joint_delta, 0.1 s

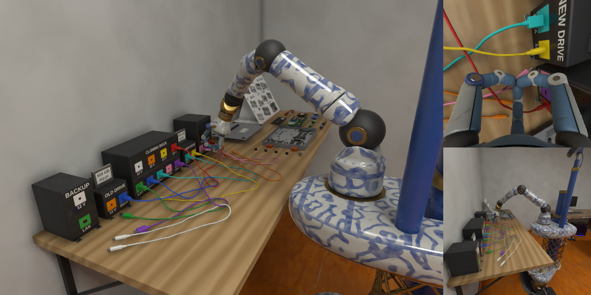R joints 10 51 -28 82 57 48 -24, 635 -202 54, 38 14 -91, 73 -66 20, 4, tips 0 -12 133, 7 4 130, -8 7 132. Torso joints 495. Base. Camera 42 841 494, 43 -83 -34, -89 -45 -4

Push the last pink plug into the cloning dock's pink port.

R535483535519526507422496t500503499i499499500m502497499 B500500500
